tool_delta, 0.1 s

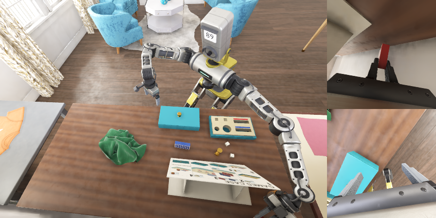R -116 740 607, 0 100 0, -65 0 76, 110. L 375 817 -36, -70 57 -43, 52 0 -85, 19. Base. Camera 1674, -5 82 57, 100 6 0

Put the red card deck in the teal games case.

L504514469499502500495 B500500500
